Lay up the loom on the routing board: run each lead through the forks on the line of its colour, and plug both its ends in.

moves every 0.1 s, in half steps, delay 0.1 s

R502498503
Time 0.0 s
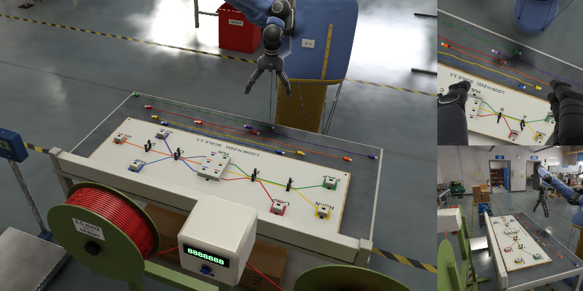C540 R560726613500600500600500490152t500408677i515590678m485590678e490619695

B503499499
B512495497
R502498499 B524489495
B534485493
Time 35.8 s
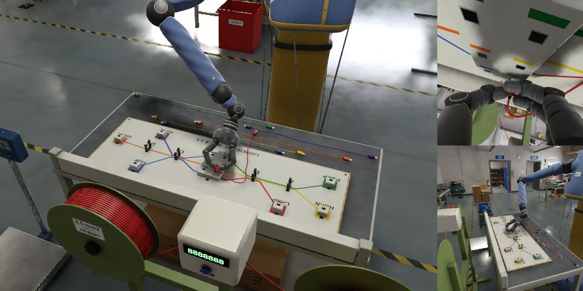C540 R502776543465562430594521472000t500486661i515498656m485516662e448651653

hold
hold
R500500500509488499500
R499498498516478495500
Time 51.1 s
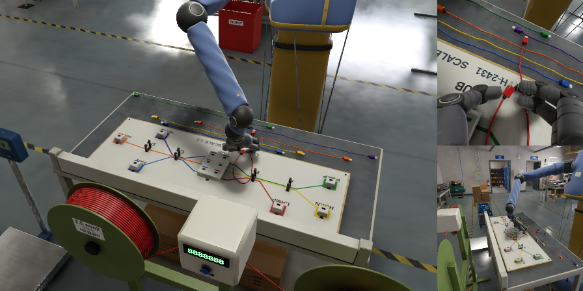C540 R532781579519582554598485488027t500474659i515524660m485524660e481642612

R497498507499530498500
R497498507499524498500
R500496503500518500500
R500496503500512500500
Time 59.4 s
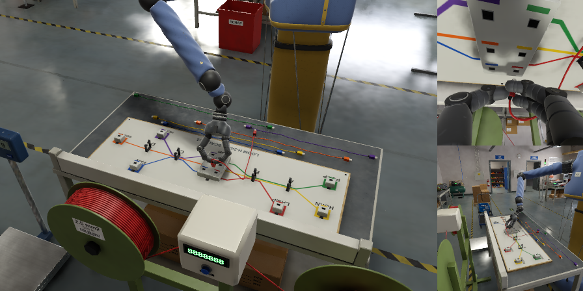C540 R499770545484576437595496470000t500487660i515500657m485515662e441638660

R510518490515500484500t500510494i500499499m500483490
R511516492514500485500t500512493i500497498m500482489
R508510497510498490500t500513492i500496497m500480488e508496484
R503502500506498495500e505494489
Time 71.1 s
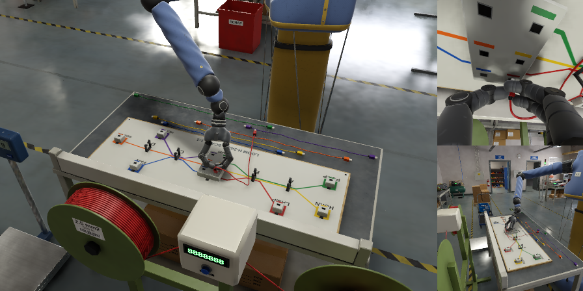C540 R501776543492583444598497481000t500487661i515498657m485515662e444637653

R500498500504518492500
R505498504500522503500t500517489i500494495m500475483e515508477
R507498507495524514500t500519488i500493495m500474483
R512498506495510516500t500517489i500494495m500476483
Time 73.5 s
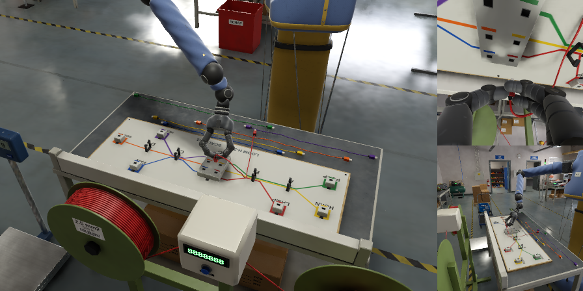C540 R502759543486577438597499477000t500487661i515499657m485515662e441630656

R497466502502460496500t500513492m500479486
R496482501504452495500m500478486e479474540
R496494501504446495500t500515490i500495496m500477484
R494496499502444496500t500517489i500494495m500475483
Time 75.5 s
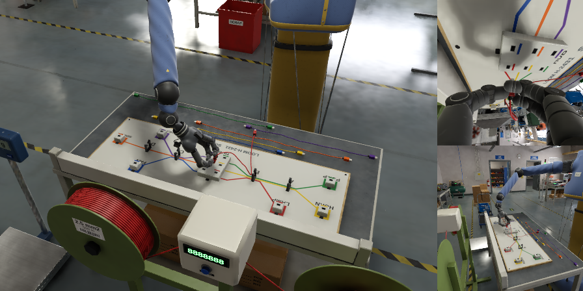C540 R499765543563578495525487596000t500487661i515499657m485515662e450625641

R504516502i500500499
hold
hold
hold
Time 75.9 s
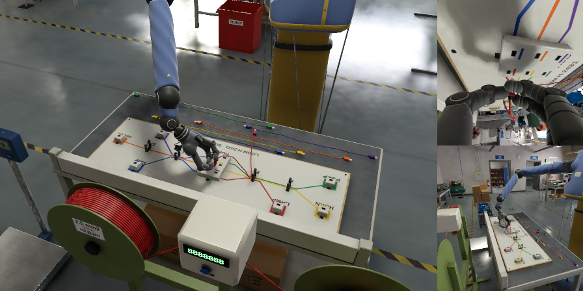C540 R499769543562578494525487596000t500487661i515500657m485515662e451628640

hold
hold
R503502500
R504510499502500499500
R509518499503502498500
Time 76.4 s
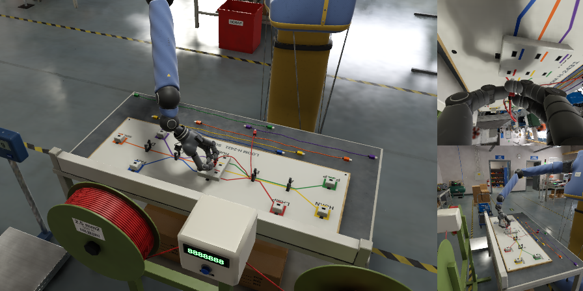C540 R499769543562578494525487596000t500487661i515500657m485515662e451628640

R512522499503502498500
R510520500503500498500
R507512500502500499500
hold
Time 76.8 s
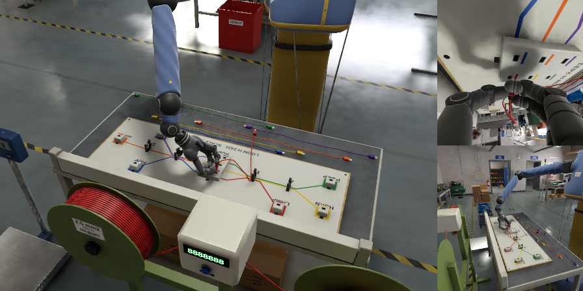C540 R501774543564577496526483595000t500487661i515500657m485515662e454632637

hold
hold
hold
hold
R504500499
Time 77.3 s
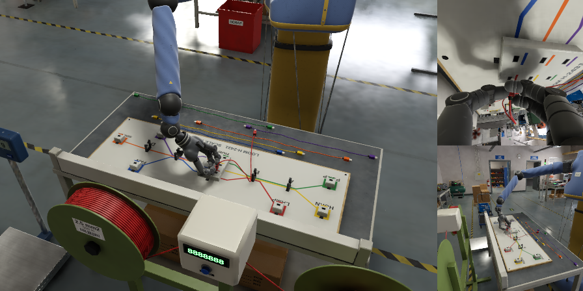C540 R501775543564577496526483595000t500487661i515500657m485515662e454633637

R506502498
R507504500498500501500
R507502500
R504500499
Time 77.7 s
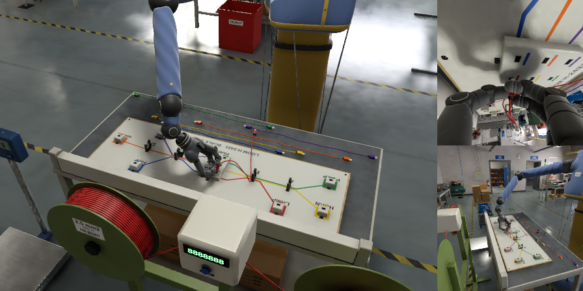C540 R501776542564577496526484595000t500487661i515500657m485515662e455634636

R501496502t500511494i500498499m500480487
hold
hold
hold
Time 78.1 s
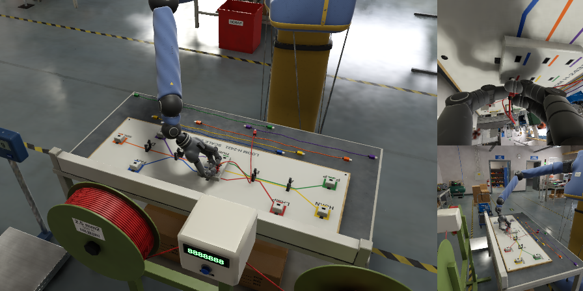C540 R501776542564577496526484595000t500487661i515499657m485515662e455634636

hold
hold
R504496499500498503500t500509495i500499499m500482488
R505498496
R506498495
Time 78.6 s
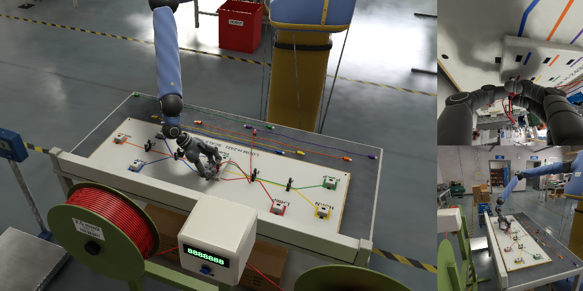C540 R502776542563578496525485596000t500487661i515499657m485515662e455633636

R506498495499500498500
R503498500489504495500
R500498507481506494500
R498498511481500494500t500510495m500481488
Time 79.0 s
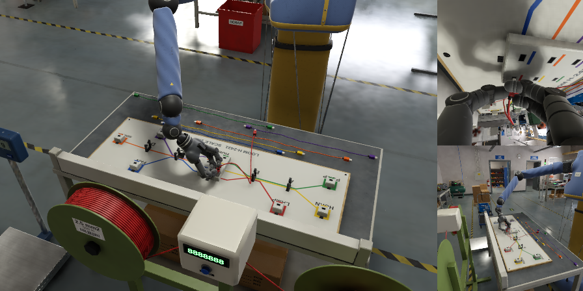C540 R502776541564576491527489596000t500487661i515499657m485515662e454635637

R500498507485490493500
R501498504486486495500
R502500503486488495500
R500500507489500491500
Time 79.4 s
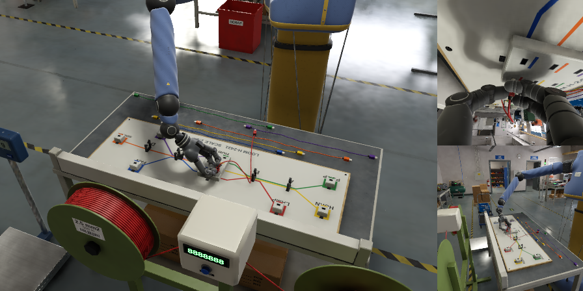C540 R502776542568572488519499598000t500487661i515499657m485515662e451637642

R497500510490512490500t500512493i500497498m500480487
R497500510493508493500t500514492i500496497m500478486
R497500507496496495500t500516490i500494496m500477484
Rt500518489i500493496m500475484
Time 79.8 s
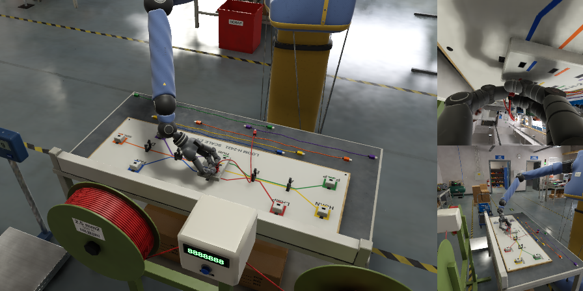C540 R501776543572567481522504597000t500487661i515499657m485515662e448640648

Rt500516491i500495497m500477485
R502500503500500500500t500518489i500494496m500475484
Rt500519487i500493494m500474482
R501500504
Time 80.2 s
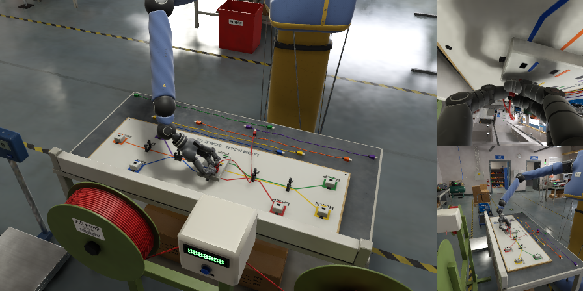C540 R501776543573566482520504598000t500487661i515498657m485515662e449641647

R498500504498502494500
R493500507497502490500
R490500507499500488500
R494502505500496490500
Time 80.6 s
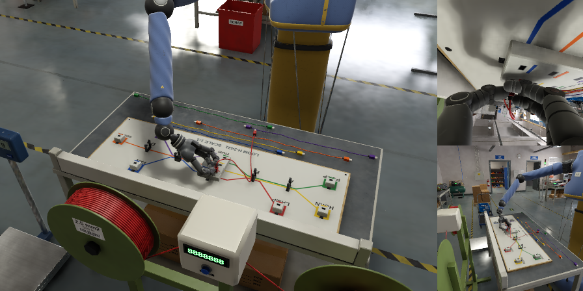C540 R500776543576562481521504598000t500487661i515498656m485515662e448643649

R497502507495502496500
R500502507490512503500
R502500506496508505500
R506498501506498505500
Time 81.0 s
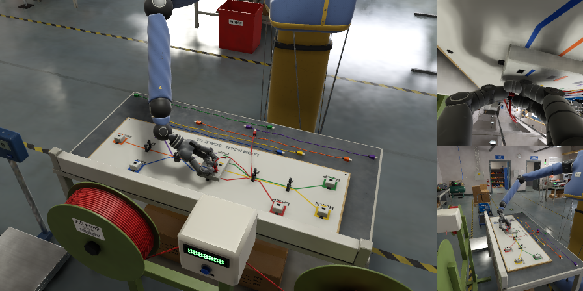C540 R499777544577560476524507597000t500487661i515498656m485515662e447646652

R509496496t500518488i500494495m500475483
R506496498502498503500t500515491i500496497m500477485
Rt500517490i500495496m500476484
Rt500516490
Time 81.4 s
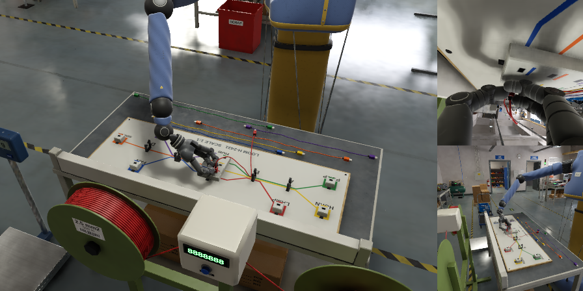C540 R500777543576562480522505597000t500487661i515498657m485515662e448644650

Rt500513493i500498498m500479487
R504496502503500508500t500509495i500500499m500481489
R506496501508500514500m500482489
R504496502509500519500t500511494i500498499m500480488
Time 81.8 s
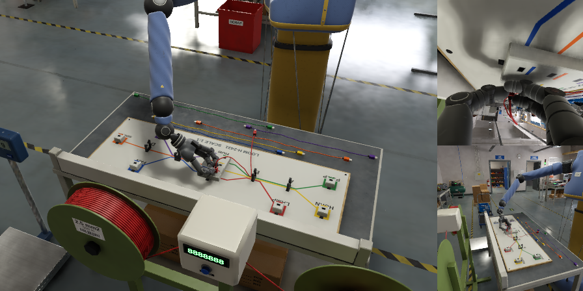C540 R500777543573565481522504597000t500487661i515499657m485515662e448643649

R501496502510500520500t500513493i500497498m500479487
R501498502511500522500
R506498501510498525500t500510494i500499499m500481488
R504500502509496523500
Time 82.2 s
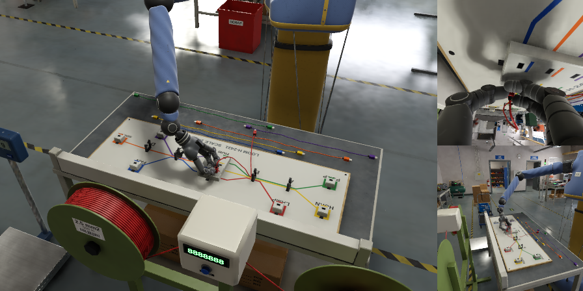C540 R500777543562577486522500598000t500487661i515499657m485515662e449636645

R504502502508496514500t500512493i500498498m500480487
R501506502505502504500t500515491i500496497m500478486e511518487
R501510502503508498500t500517490i500495496m500477485e502534506
R501512504498502501500t500518488i500494495m500476484
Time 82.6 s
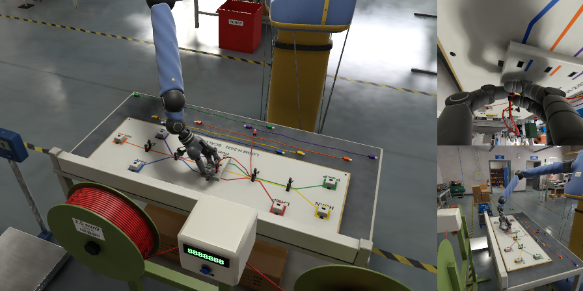C540 R500777543557582489522498598000t500487661i515499657m485515661e451632641

R502514503496492508500t500520487i500492494m500474483
R507516503498494504500
R507516503502502499500i500493495
Rt500521484m500477489
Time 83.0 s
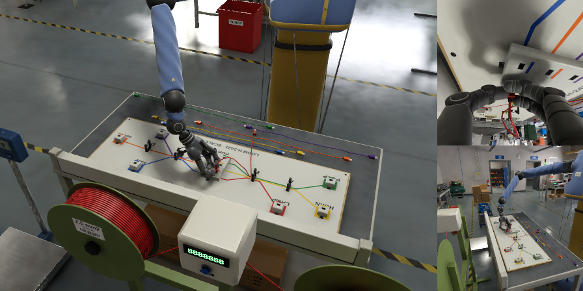C540 R500778543556582489520500598000t500487660i515498656m485515661e452633641

hold
R505512504
hold
hold
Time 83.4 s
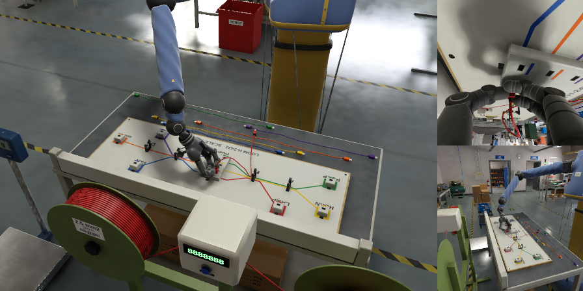C540 R500779543556582489521499598000t500488660i515498656m485516661e452634641

R504502502
R504496502t500519487m500480491
R504494502t500509494i500497498m500490496
Rt500499500i500501500m500499500
Rt500498500i500502500m500501500
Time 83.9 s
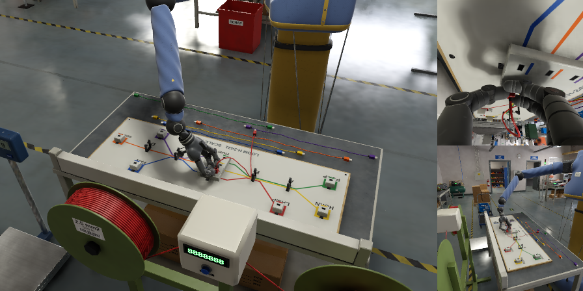C540 R500779543556582489521499598000t500487660i515498656m485516662e451634641

Rt500497500i500503500m500503500
Rt500496500i500504500m500504500
Rt500491500i500517502m500510499
Rt500492499i500519503
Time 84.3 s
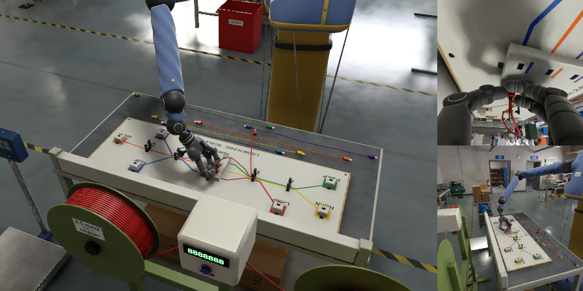C540 R500779543556582489521499598004t500484660i515501656m485519662e451634641

R501496502t500495499m500503499
Ri500509502m500497499
Rt500500499i500504501
hold
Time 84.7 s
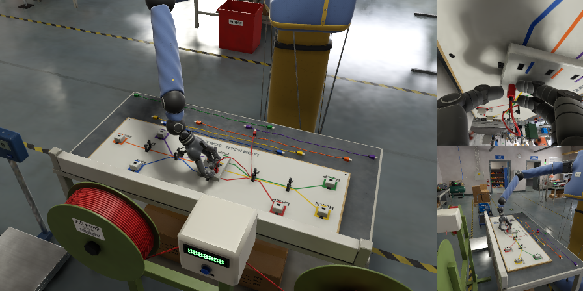C540 R500779543556582489521499598022t500477659i515519659m485523660e451634641

hold
hold
R498492504t500498500i500503500m500501500
R492482506t500497500i500504500m500503500
R479468512
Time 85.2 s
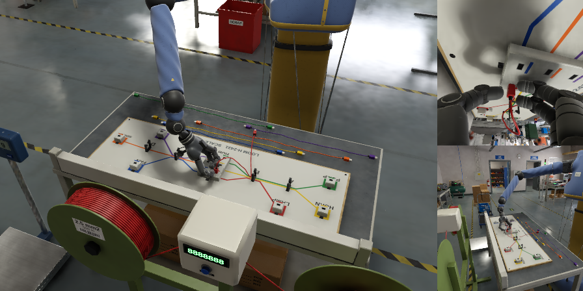C540 R500778543556582489521499598023t500477658i515521660m485522660e451633641

R471456518m500502500
R470446530504502502500
R478442541509508506500
R502448553515516511500
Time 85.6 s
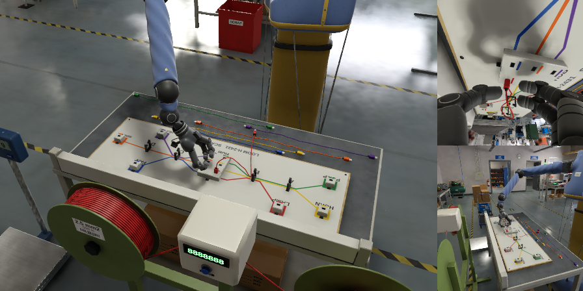C540 R493768548555583489523497597027t500474658i515524660m485524660e446627647

R527458564523522515500
R550472570531528519500e496472501
R564486572535532521500e508478480
R569496571536532523500
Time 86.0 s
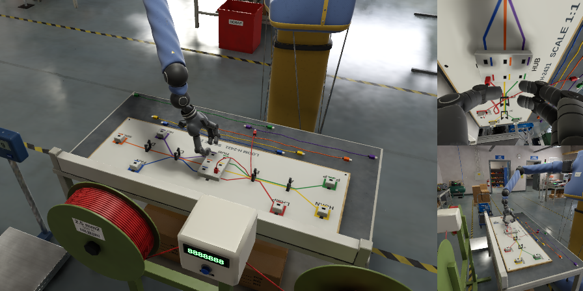C540 R499761562543590496542484589027t500474658i515524660m485524660e441619654

R566500568536532523500
R565504566536534523500
R564504565538534525500
R563506566539534523500e547506432
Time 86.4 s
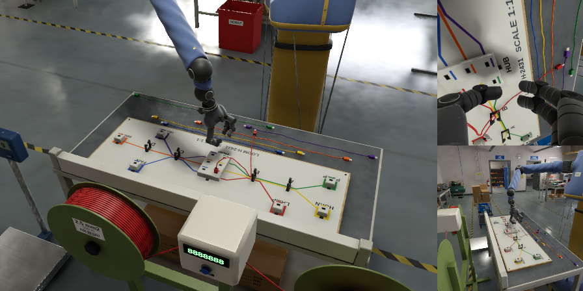C540 R512762577528595510567473569027t500474658i515524660m485524660e444617649

R564508565538534522500
R564508565536534523500
R564508567536532523500
R564512567536532523500
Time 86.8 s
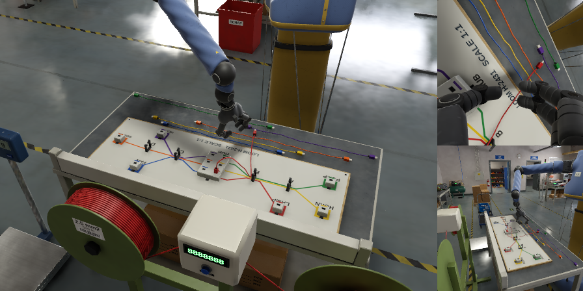C540 R525764591517594530586471541027t500474658i515524660m485524660e453620636

R565520569535530521500e555540443
R567532572530528518500e551548451
R567542572525524517500
R563552570519518513500
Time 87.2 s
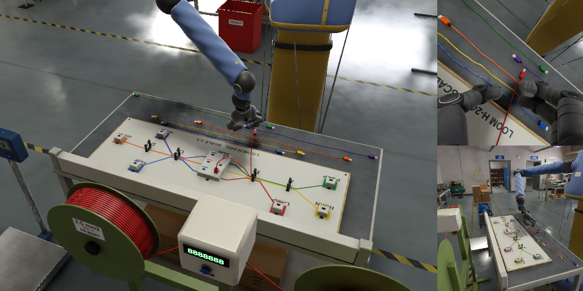C540 R538770607513587548596478515027t500474658i515524660m485524660e463627626

R557556562516514508500
R541552547512510506500
R527544530508506504500
R515532517
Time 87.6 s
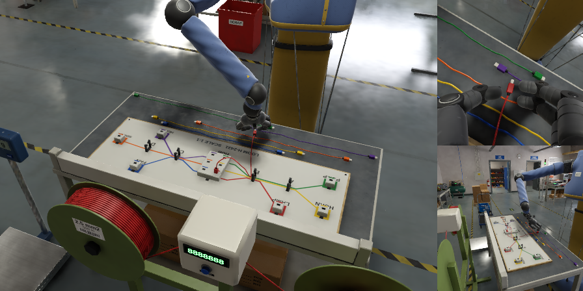C540 R549782618512582556599484503027t500474658i515524660m485524660e471641621

R506520508500502500500
hold
hold
R503498500
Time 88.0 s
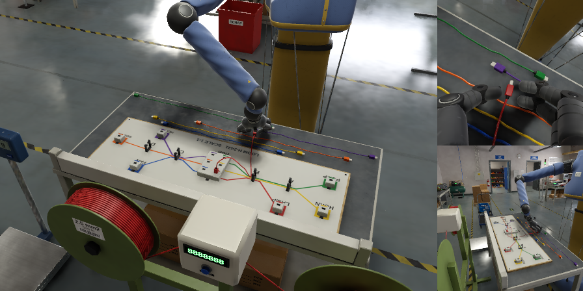C540 R550785620512581557599484502027t500474658i515524660m485524660e473645621

R503498500
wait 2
R502500503t500502500m500499500
R502502506498502501500t500504499i500498500m500497499
R501506509t500502500i500499500m500499500
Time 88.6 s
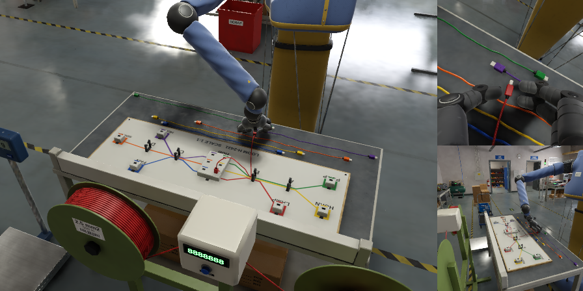C540 R550786620512582556599484502026t500475658i515524660m485524660e472645621

R500508507498502501500t500503499i500497499m500497499e500502500
R501508502t500505498i500496498m500495498
R502508499t500498500i500500501m500500501
R503508500t500501500i500499500m500498500
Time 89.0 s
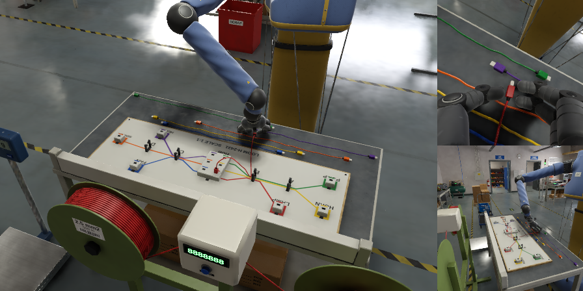C540 R550788621513582556599484501018t500480657i515521659m485520659e472646621

R502508503t500497501i500501501m500501501
R502508503t500502500i500498500m500498499
R501508502t500500501i500499501m500501500
R503508500
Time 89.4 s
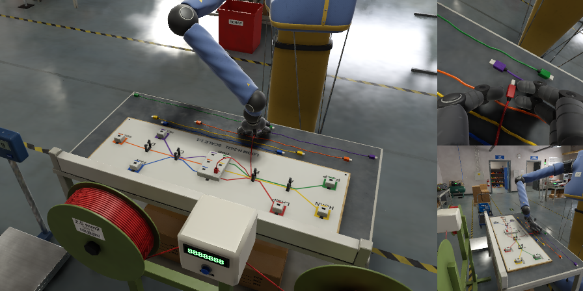C540 R550790621513582556599484501020t500478658i515521659m485520659e473647621

R503508500m500501501
R501496502
hold
hold
